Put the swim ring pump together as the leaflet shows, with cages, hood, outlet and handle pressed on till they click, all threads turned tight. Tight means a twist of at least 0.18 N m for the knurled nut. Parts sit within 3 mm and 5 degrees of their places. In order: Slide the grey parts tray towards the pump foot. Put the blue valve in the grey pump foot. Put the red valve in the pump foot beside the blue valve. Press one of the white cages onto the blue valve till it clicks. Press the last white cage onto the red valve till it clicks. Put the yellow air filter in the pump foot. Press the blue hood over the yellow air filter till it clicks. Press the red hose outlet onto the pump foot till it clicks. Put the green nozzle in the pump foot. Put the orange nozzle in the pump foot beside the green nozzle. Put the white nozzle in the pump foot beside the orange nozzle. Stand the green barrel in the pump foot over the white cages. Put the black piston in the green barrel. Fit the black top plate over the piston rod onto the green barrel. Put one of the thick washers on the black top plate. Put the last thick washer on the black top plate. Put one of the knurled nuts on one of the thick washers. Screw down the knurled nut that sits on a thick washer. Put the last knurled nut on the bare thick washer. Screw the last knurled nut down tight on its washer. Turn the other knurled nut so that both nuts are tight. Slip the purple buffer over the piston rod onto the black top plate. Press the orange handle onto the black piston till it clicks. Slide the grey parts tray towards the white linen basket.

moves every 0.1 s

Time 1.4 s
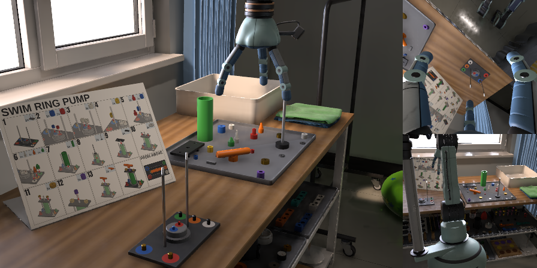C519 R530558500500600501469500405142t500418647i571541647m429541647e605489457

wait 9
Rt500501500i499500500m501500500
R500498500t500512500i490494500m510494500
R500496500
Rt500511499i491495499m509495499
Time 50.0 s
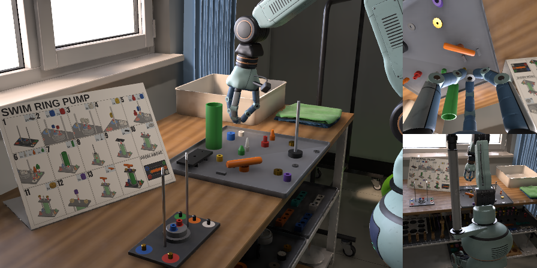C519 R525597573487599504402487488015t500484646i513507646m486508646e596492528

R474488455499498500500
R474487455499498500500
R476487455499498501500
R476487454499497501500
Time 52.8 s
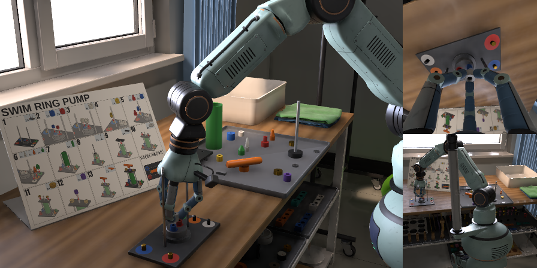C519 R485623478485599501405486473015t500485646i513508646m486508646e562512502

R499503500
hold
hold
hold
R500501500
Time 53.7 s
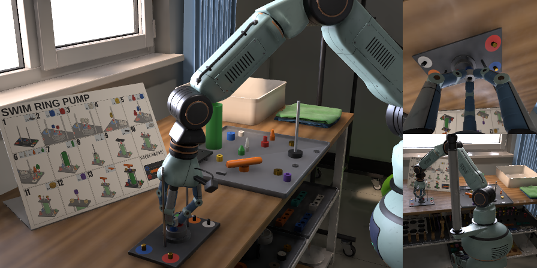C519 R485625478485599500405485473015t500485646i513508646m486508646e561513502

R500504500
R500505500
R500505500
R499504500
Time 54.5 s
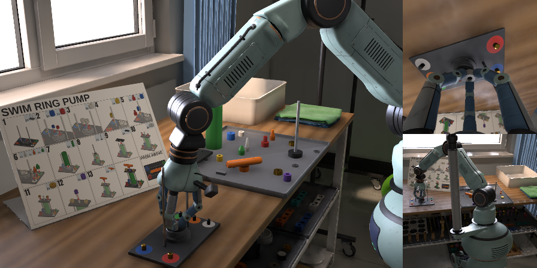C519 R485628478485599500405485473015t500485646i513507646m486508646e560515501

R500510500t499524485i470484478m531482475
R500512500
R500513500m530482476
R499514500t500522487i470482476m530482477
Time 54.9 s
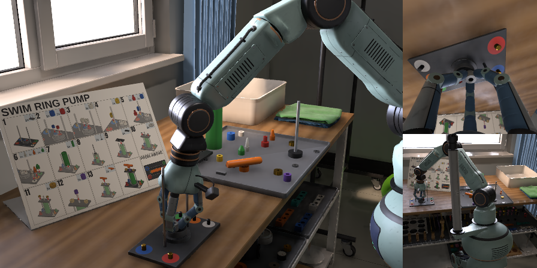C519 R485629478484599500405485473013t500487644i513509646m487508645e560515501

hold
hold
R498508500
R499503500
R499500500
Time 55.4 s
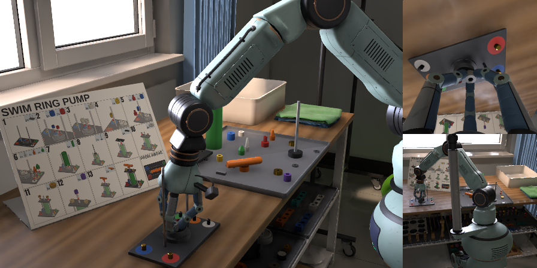C519 R485629478485599500405485473013t500486644i513508646m487508645e560515501

R499498500
R499498500
R499498500
hold
hold
R500500500500500500500
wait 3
Rt500515492i480490488m519489488
Rt500503499i496498499m504498499
Rt500498500i501501500m499501500
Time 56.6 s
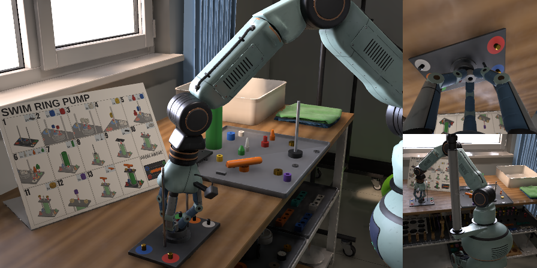C519 R485629478485599501405486473015t500485645i514508646m487508646e560515501

Rt500496500i503502500m497502500
hold
hold
Ri501501500
Ri501501500m499500500
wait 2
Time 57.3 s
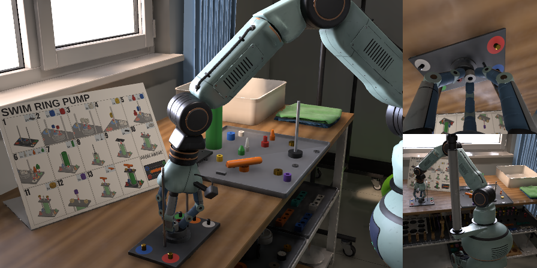C519 R485629478485599501405486473022t500481645i517509646m483510646e560515501

R500490500
R501478500500500501500
R503469500
R505465500
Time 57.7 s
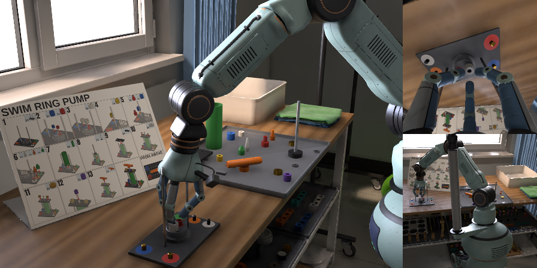C519 R485620478484599501405485473023t500481645i517510646m483510646e564511502

R505463500t500499501i501501500m499501500
R507463500t500498501i502501500m498501500
R514463500501500499500t500497501
R523466501
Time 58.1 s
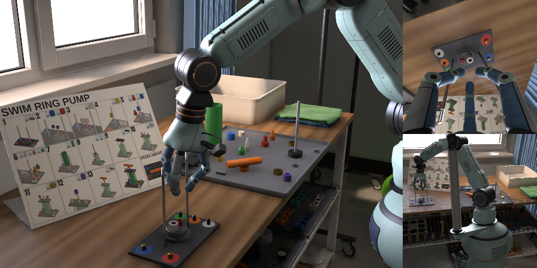C519 R489604478484599501405485473026t500480646i519511646m482510646e572504504

R534472506501500499500
R541481515501500498500
R537489530
R529495543501500498500
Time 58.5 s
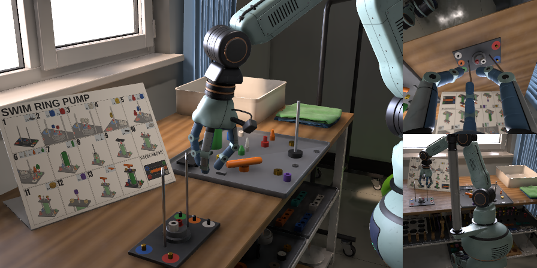C519 R505595485485599502405486472028t500478646i519511646m481511646e587494510

R523499550
R518502552501500498500
R516502554501500498500
R514503553502500498500
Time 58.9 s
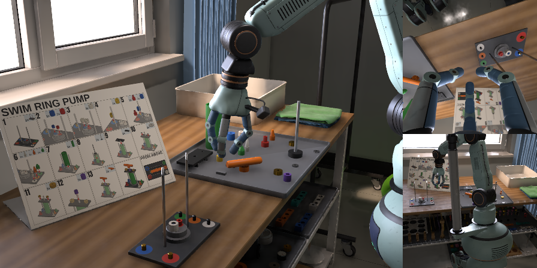C519 R514595507487599503405488472028t500478646i519511646m481511646e597490516

R512503553502500498500
R511504554
R511504554502500499500
R511504554502500498500
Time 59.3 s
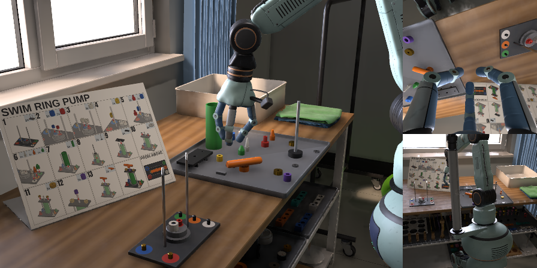C519 R519597531489599504405491472028t500478646i519511646m481511646e600489519

R510505554
R510506555502500498500
R510506555
R509506554502500499500
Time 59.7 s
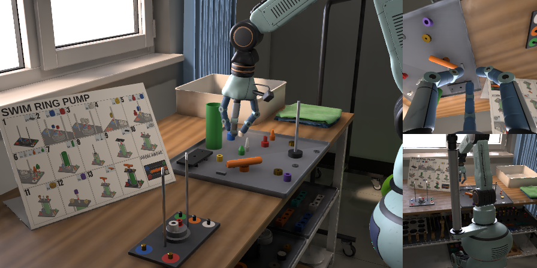C519 R523599555491599505404493471028t500478646i519511646m481511646e598491523

R508507554502500499500
R508507555502500499500
R508508555502500498500
R507508555
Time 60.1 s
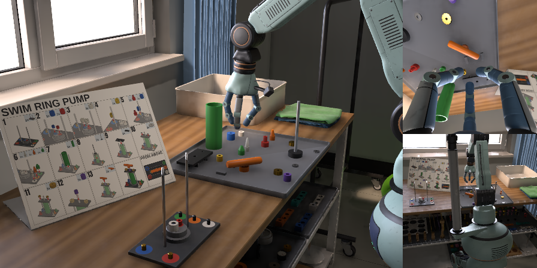C519 R527602579493600507404495471028t500478646i519511646m481511646e592494531

R507509554502500499500
R507509554502500499500
R507510555502500499500
R506510554502500499500
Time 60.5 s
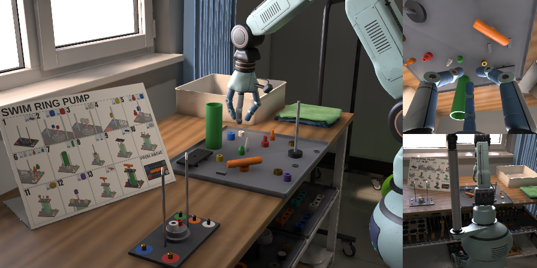C519 R531605602495600508404497471028t500478646i519511646m481511646e586500542

R506510555502500499500
R506511555502500499500
R506512555502500499500
R506513554502500499500
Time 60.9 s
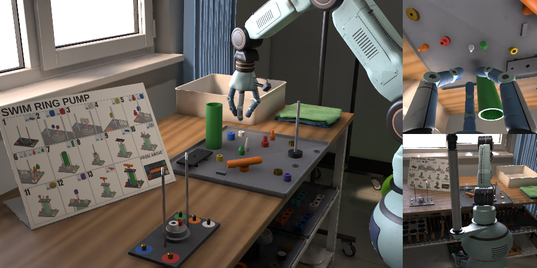C519 R534610626497599509404499471028t500478646i519511646m481511646e582510556

R505514554502500499500
R505516552502500499500
R504521547502500499500
R503525540
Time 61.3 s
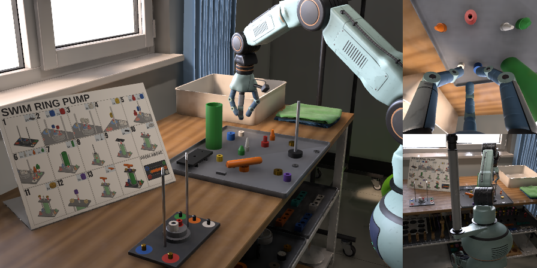C519 R536617648499599511404502471028t500478646i519511646m481511646e580524572

R502526527502500499500
R501526517
R500521508
R500516502
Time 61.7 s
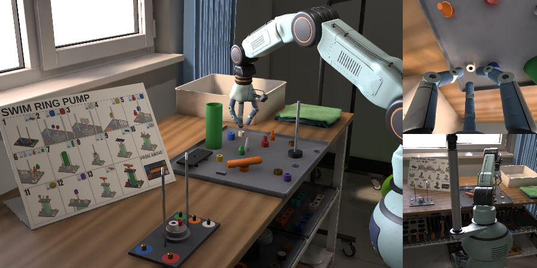C519 R537627657500599512404503471028t500478646i519511646m481511646e578535579

R499508500
hold
R500501500
hold
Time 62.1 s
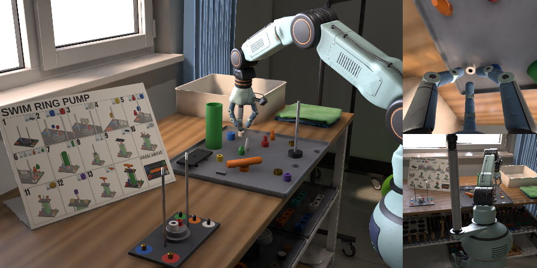C519 R537630657499599513404503471028t500478646i519511646m481511646e578536579

hold
hold
R500507500
R500513500
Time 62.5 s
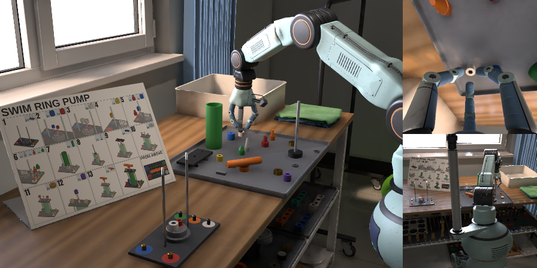C519 R537632657499599513404503471028t500478646i519511646m481511646e578536579

R500515499
R500511499
R500506500
hold
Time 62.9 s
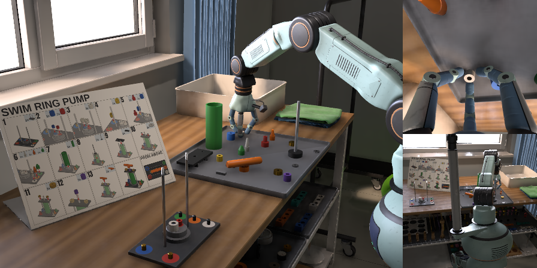C519 R537636656499599513404503471028t500478646i519511646m481511646e577538580

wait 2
Rt500504500i496498500m503498500
hold
Rt500504500i496498500m503498500
Rt500504500i496498500m504498500
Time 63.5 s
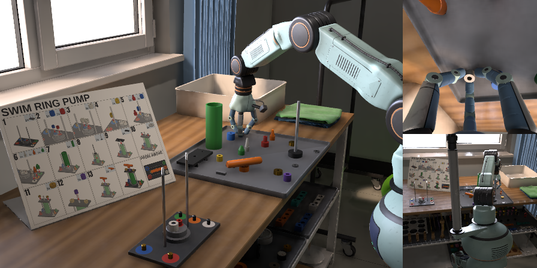C519 R537636657499599513404503471021t500482646i516509646m484509646e577538580

Rt500504500i496498500
Rt500500501i496498500m501500500
Rt500502499i497498499m503499499
Rt500506497i492496496m508495496
Rt500510495i489494493m512493493
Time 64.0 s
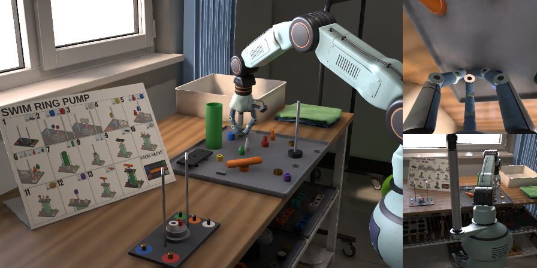C519 R537636657499599513404503471017t500484647i514508647m485509647e577538580

Rt500507497i491495495m510494495
Rt500507497
hold
hold
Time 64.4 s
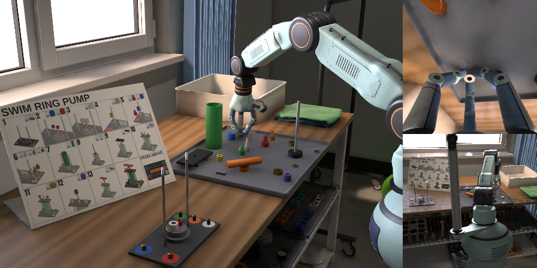C519 R537636657499599513404503471016t500484646i513507646m485508646e577538580

R500491500500499500500t500508496i491495495m510494495
R500481498
R500472488500498500500
R499469477500497500500i490494494m511493494
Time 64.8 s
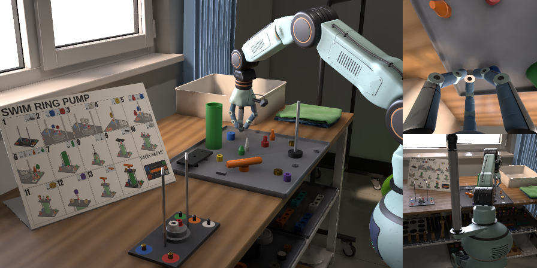C519 R537629655499599513405503469016t500484646i513508646m485508646e578533577

R497469465500496500500t500508496i489494494m512493494
R496474457500496500500t500510496i488493494m513492493
R494476453500496500500
R493476452500496500500
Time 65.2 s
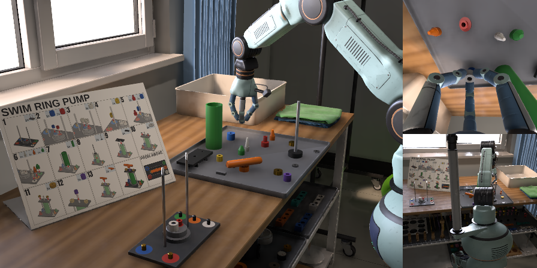C519 R535616637498599514407503463015t500485646i513507646m485508646e580516563

R492477452499496500500i488493493
R491477452499496500500
R491477452499496500500
R490477452500496500500
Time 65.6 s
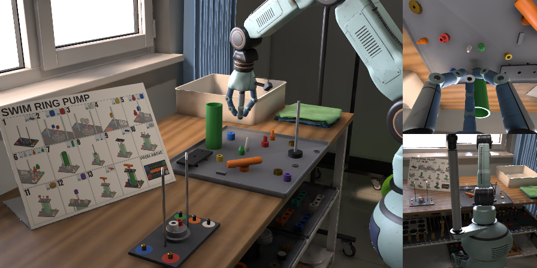C519 R531606616496599514409503458015t500485646i513507646m485508646e584504549

R490477452500495500500
R490477452499495500500
R490478453499496499500
R489479452499496499500
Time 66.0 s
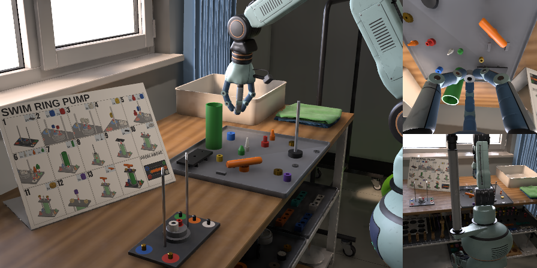C519 R527596595495599514412503452015t500485646i513507646m485508646e590496535

R489480452500496500500
R489481451500496500500
R488483451500496500500
R487485451499496500500
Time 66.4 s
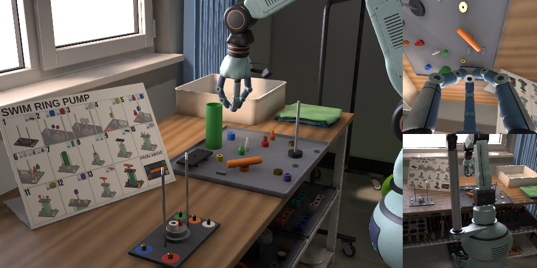C519 R523589576495599515415503447015t500485646i513507646m485508646e596492526

R487486450499495500500
R487488450500495500500
R486490449500496500500
R486491450499496501500
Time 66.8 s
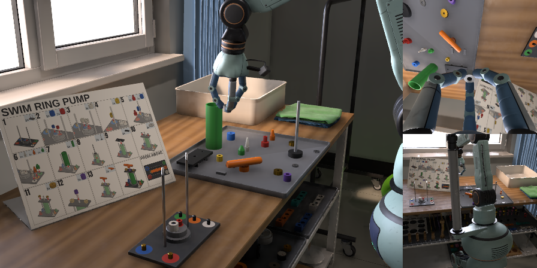C519 R517582552494599515419504441015t500485646i513507646m485508646e599490521

R485493449499496500500
R485495449500496500500
R484498449500495500500
R484499449499495500500
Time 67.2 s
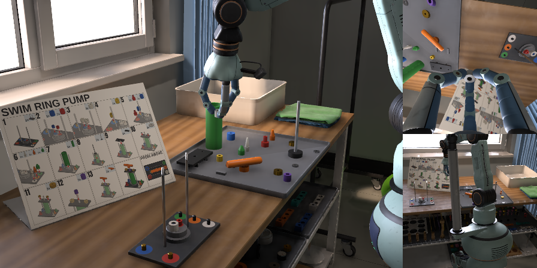C519 R510580529492598516423504436015t500485646i513507646m485508646e597490518

R483500449499496500500
R483502450500496501500
R483504449500495501500
R483505449500496500500
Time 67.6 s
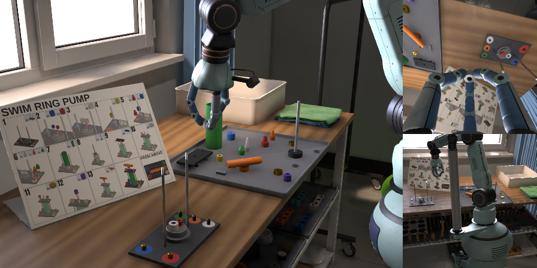C519 R503581507491598516428504431015t500485646i513507646m485508646e590493514

R482507450500496500500
R482511452500495501500
R483519457500495501500
R483529464500496500500
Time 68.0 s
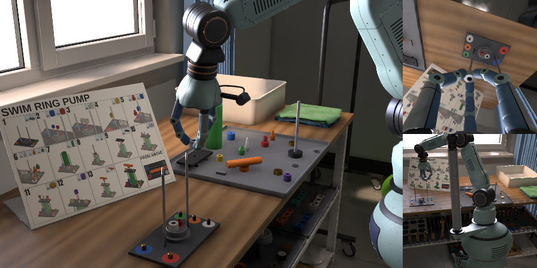C519 R495586486490598516432505427015t500485646i513507646m485508646e579499506

R485538477500496500500
R488543489500496501500t499510495i489494494m512491493
R492541498499497501500
R495537503
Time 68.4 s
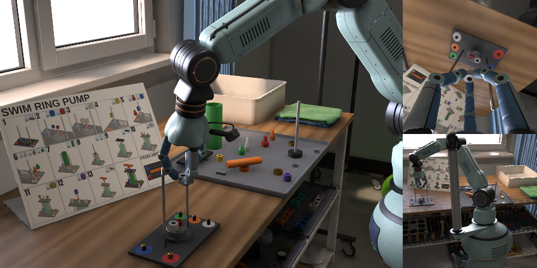C519 R490603479489598516436505423015t500485646i513508646m485508646e570506501

R496534505
R496532505
R496530505
R497527505
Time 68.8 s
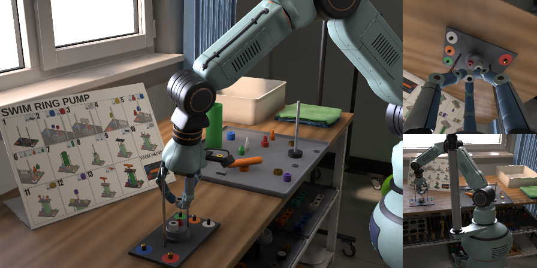C519 R488617481489598515436505423015t500485646i513508646m485507646e564511500

R498521504
R499514503
R500507501
R500502500
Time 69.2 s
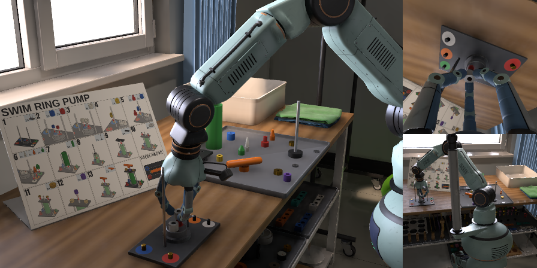C519 R488624483489598515436505423015t500485646i513508646m485507646e562514500

Rt499510495m513492493
R500500500
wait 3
R500502500
R500503499
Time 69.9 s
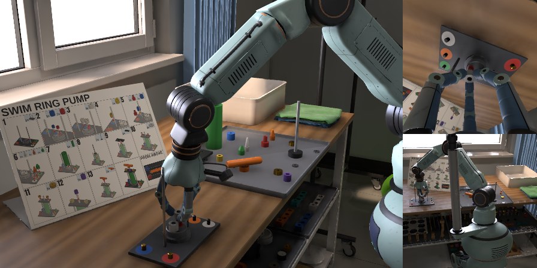C519 R488624483489598515436505423015t500485646i513508646m485508646e561514500

R500504499
R500503500
R501504500
R500505500t499510495i490493494m514493493
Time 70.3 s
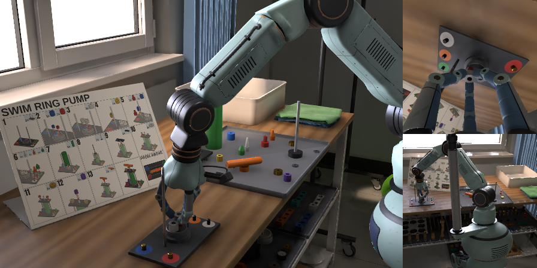C519 R488626482489598515436505423015t500485646i513508646m485508646e561514499

R500506500
R500505500
R500503500
hold
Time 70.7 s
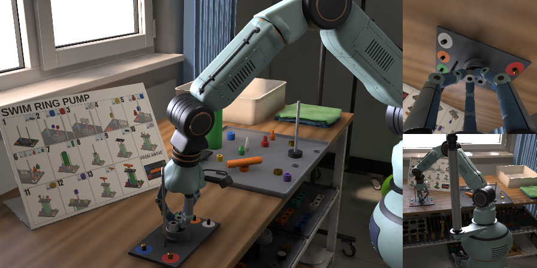C519 R488628482489598515436505423015t500485646i513507646m486508646e560515499

hold
R500504500t499512493i485492491m516490490
R500508500t499520488i476487483m525484482
R500509500t499524485i472484479m529482477
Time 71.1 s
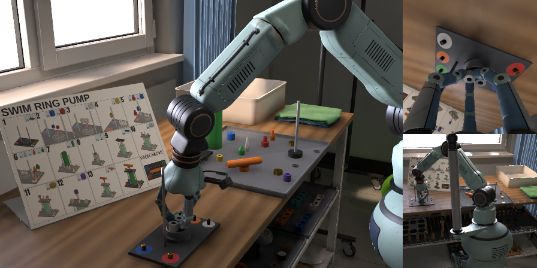C519 R488629482488598515436504423014t500485646i512507645m486508645e560516499

R500511500t499524485
R500512500t499524485i474485481m530484477
R500513500i473484479m530485478
R500513500
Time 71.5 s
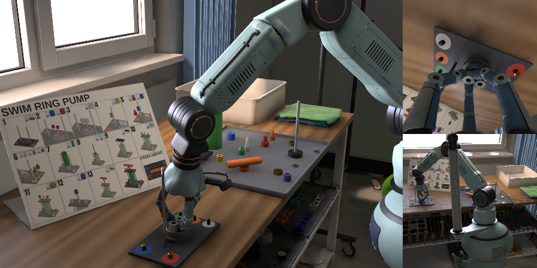C519 R488630482488598515436504423013t500484645i511506643m485506645e559516499

hold
R500507501
R500501501
R500498500
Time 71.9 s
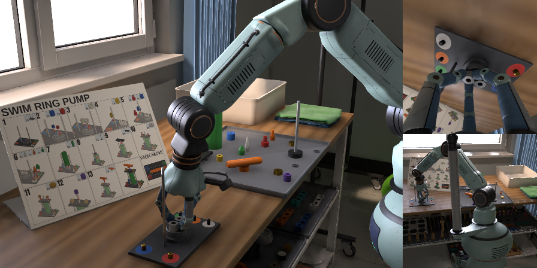C519 R488629482489598515436505423014t500485645i511507644m485506645e560516499

R500497500
R500497500
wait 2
R500500500
hold
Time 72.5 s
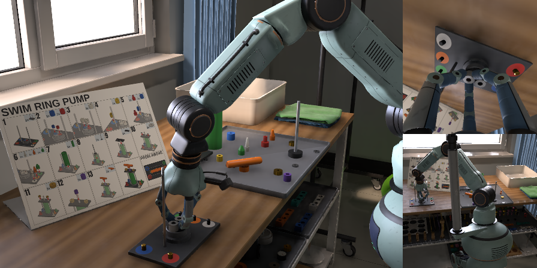C519 R488629482489598515436504423014t500485645i511507644m485507645e560516499

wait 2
Rt500515493i482490489m520490489
Rt500503499i497498499m504498499
Rt500498500i501501500m499501500
Rt500497500i503501500m498502500
Rm498501499
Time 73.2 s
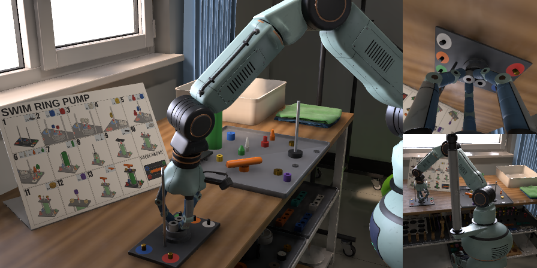C519 R488629482489598515436504423020t500481646i513508644m482508646e560516499

hold
hold
Ri500501500
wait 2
R500489500t500501500
R501477499
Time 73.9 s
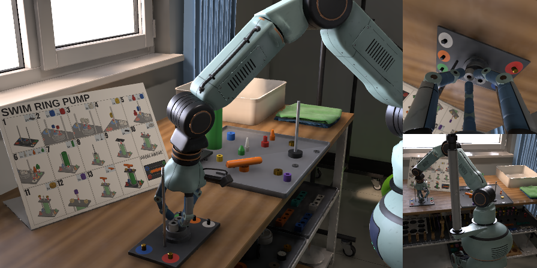C519 R488626482488598515436504423021t500481646i514509644m482508645e560515499

R503469497
R503465495t500499500i502501501m500501501
R504463494t500497501i504501502m500502501
R505462494501499500500i504502502m499502501
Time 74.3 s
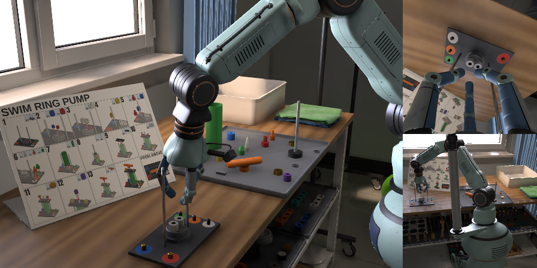C519 R489610480488598515436504423023t500480646i516510645m482510646e567509500

R505459495501497499500i504501501
R506456498500496498500t500499500
R509453506500494498500t500499500m500501500
R512455517500492497500m500501500
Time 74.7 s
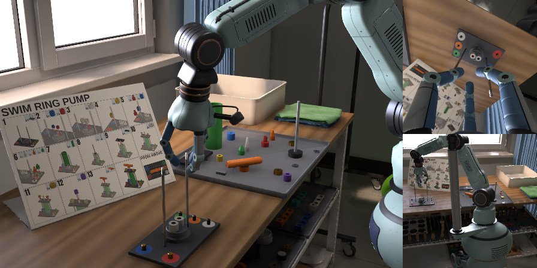C519 R493591481489598515443506418027t500479646i519510646m481510646e575502503

R513470532500492497500
R512488546501492497500
R511503553501492497500
R509511552500493497500
